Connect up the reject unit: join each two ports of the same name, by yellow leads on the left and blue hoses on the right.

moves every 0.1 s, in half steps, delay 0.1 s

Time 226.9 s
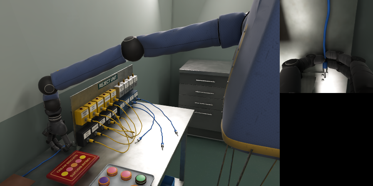C520 R398673511501600503412500547004t500484658i515507659m485513659e496548534

R502444498
R502434498
R503442495t500505498m500496498
R502460498
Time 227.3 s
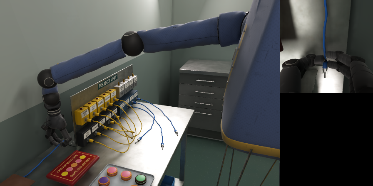C520 R398663511501600503412500547003t500484658i515507660m485513660e496542538

R502484498
R502496498i500495498
Rm500495498
hold
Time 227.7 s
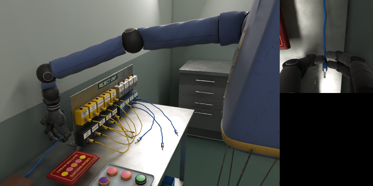C520 R398659511501600503412500547003t500484659i515507660m485513660e496539539

R504482501t500507496i500494496m500494497
R509458507t500508496m500494497e499466508
R512426512e503436520
R515394516498500500500i500494497e504406528
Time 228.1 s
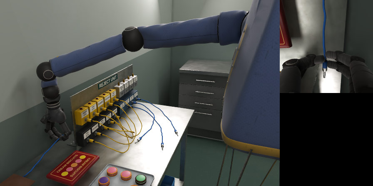C520 R399655512501600503412500547002t500484658i515506660m485513660e496536541

R515376518e510404529
R513362516e511410523
R513364520e513422518
R515366530i500493496m500493497e517428522
